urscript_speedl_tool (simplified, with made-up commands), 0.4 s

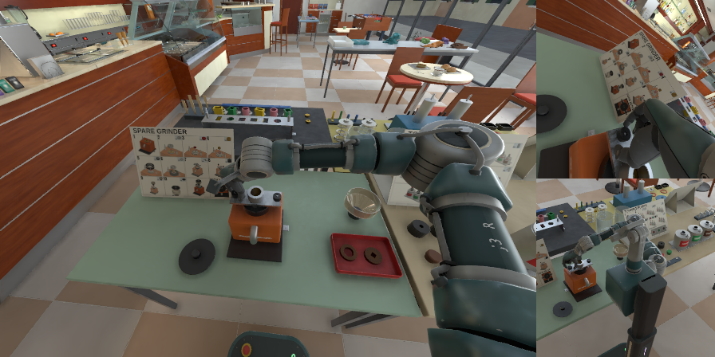R -104 436 355, 1 100 0, -68 1 73, 22, tips 15 21 124, 15 73 125, 6 44 73, -10 40 65, -22 39 59. Base. Head 6 46. Camera 635, 0 72 69, 100 0 0

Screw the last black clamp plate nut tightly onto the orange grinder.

speedl(in_tool([0.001, 0.002, -0.002, 0.01, 0.00, -1.40]), a=5)
rq_move(197)
set_thumb([0.000, 0.000, 0.000])
set_index([0.000, 0.000, 0.000])
set_middle([0.000, 0.000, 0.000])
set_ring([0.000, 0.000, 0.000])
set_little([0.000, 0.000, 0.000])
set_base([0.000, 0.000, 0.000])
set_head([0.00, 0.00])
